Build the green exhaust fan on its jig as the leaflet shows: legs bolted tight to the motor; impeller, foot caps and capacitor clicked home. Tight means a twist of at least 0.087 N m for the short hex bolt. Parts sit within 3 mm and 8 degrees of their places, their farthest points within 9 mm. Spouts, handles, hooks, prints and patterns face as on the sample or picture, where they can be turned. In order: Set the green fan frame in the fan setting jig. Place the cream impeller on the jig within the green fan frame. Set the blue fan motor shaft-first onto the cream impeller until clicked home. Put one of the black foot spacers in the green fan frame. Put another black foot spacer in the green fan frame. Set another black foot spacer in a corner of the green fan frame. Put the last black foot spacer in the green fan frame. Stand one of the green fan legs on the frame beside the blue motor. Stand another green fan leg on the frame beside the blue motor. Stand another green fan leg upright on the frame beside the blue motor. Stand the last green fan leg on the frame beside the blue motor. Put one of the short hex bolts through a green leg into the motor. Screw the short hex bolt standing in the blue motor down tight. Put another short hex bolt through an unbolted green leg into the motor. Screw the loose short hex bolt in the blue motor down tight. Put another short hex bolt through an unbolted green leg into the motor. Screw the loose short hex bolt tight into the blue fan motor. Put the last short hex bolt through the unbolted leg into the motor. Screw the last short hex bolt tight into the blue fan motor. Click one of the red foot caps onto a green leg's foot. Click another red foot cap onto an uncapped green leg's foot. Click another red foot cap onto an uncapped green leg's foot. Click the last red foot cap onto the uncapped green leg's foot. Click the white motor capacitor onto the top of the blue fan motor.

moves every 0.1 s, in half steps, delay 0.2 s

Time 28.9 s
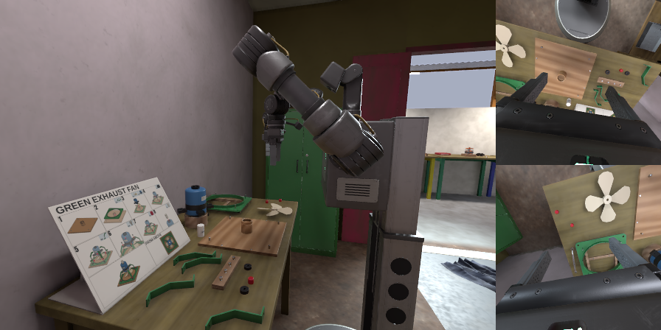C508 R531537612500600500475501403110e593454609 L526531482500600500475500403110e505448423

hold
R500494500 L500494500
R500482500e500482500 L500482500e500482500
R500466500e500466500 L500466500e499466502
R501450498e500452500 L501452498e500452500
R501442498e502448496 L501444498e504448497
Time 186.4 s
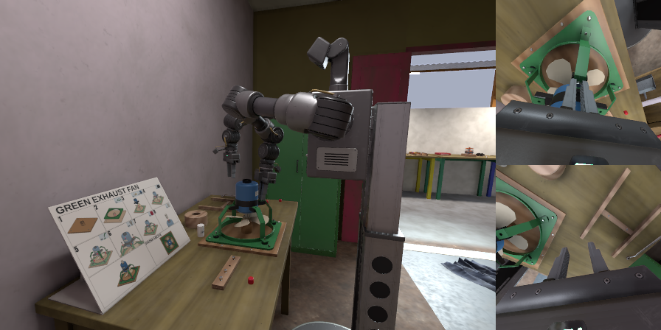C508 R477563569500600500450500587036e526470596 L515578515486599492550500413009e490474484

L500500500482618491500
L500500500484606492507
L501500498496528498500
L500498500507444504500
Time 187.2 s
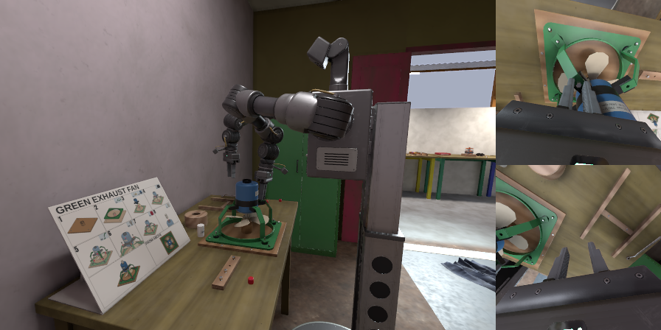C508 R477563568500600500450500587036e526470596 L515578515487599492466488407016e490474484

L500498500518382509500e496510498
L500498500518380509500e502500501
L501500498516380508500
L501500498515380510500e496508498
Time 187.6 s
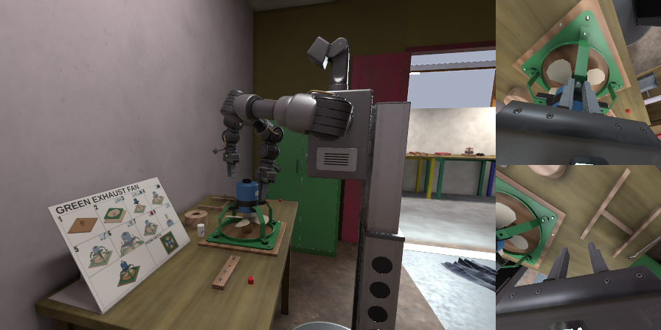C508 R477563568500600500450500587036e526470596 L515577515486599492556501417016e488478483

L500500500517380511500e504494502
L500500500517380511500
L500500500518380509500e500504500
L500500500516380508500e502494501
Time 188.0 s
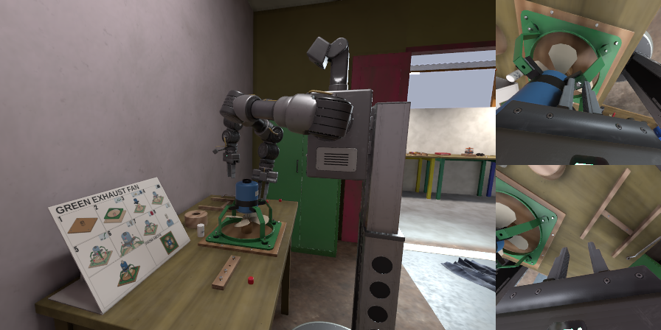C508 R477563568500600500450500587036e526470596 L515577515486599492596511475016e488478483

L500500500516380508500
L500500500517378511500e498500499
L501500498517380511500e504496502
L501498498515380510500
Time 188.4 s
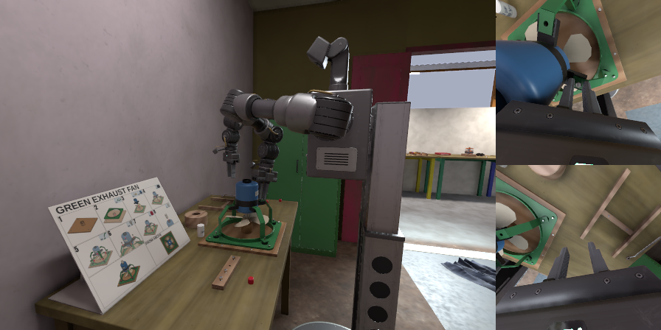C508 R477563568500600500450500587036e526470596 L515577515487599492582516555016e488478483

L501500498516380508500e498508499
L500500500518378509500e502498501
L500500500517380511500
L500500500515380510500e498504499
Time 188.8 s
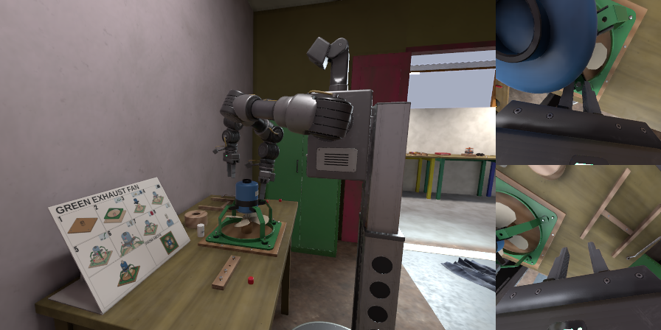C508 R477563568500600500450500587036e526470596 L515577515486599492503509600016e488478483

L500502500516380508500e502496501
L500502500518380509500
L500502500517380511500e499508502
L501504498515380510500e495510497
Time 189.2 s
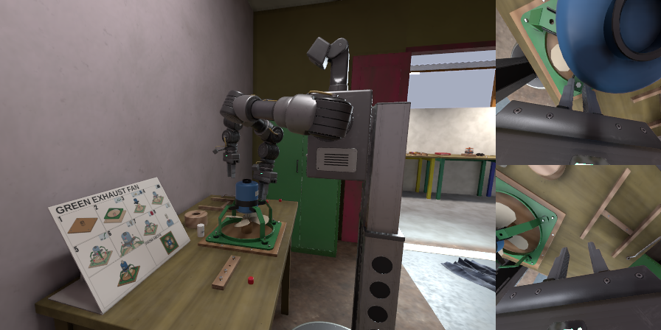C508 R477563568500600500450500587036e526470596 L515577515486599492429496570016e488478483

L498500499516380508500e504496502
L500500500516388508492
L500500500511430506500
L501502498504472502500
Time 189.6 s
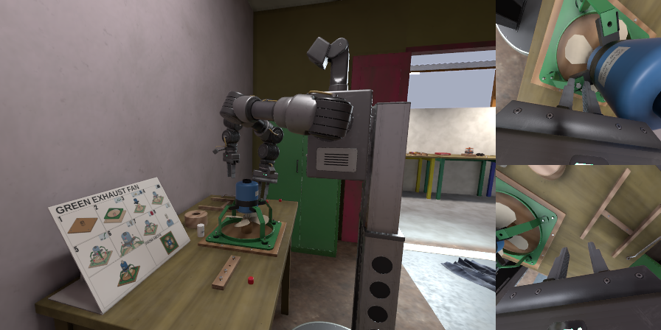C508 R477563568500600500450500587036e526470596 L515578515486599492401486494016e488479483

hold
hold
hold
hold
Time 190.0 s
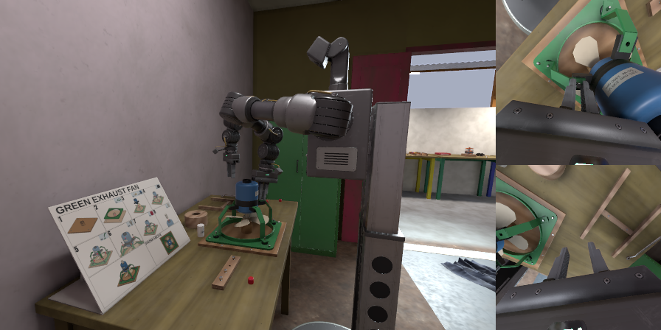C508 R477563569500600500450500587036e526470596 L515578515487599492408485463010e487480483

L500498500493546496500e507484504
L500498500488592494500
L500498500484618492500
L500498500484618492500e512474506
L500498500484620492500
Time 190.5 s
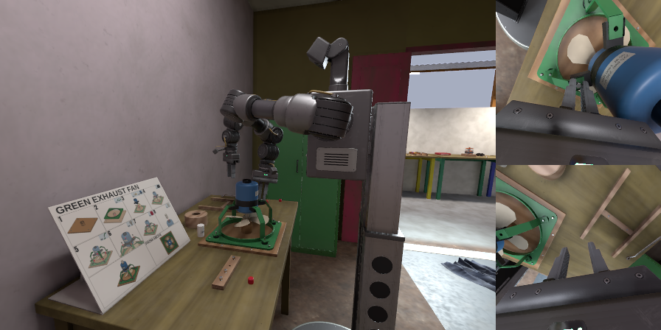C508 R477563568500600500450500587036e526470596 L515578515487599492401486492010e488478483

L500498500484620492500e504494502
L500500500482620491500
L500500500483620489500
L500500500483620489500e498500499
